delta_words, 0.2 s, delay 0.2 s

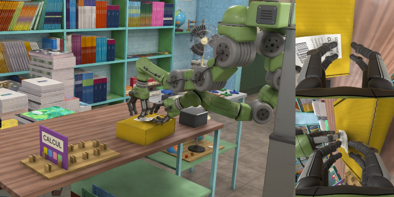R 61 557 1835, -68 53 51, 42 85 -32, 15, tips 18 -15 146, 18 16 146, -18 19 147, -18 -16 146. L -28 576 1905, -11 99 8, -79 -14 60, 33, tips 18 22 147, 18 -27 147, -18 -26 147, -18 22 147. Base. Camera 675, 1 25 97, 100 -4 0

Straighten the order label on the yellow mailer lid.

R right 21 up 4 near 17 tipaway 0 close 1t500501500i500500500m500494498r500500500 L down 13 near 2 tipaway 0 close 1t500500500i500502502m500501502r500500500 B500500500
